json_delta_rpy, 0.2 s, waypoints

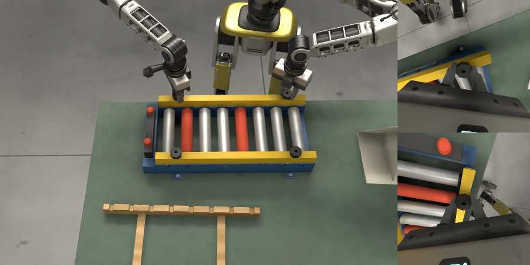R 402 -225 115, 0 0 -100, -82 -57 0, 33. L 334 129 116, 0 0 -100, 37 93 0, 33. Base. Camera 1223 9 1204, -53 -11 -84, -18 98 -1

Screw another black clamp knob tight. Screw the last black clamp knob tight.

{"right": {"position": {"x": 1.3, "y": 0.1, "z": 1.0}, "rotation": {"roll": 0.0, "pitch": 0.0, "yaw": -1.5}, "grip": 0.00}, "left": {"position": {"x": 2.5, "y": 0.4, "z": 0.0}, "rotation": {"roll": -0.1, "pitch": -0.5, "yaw": -1.1}, "grip": 0.00}, "base": {"forward": 0.2, "left": 0.0, "turn_left": 0.0}}
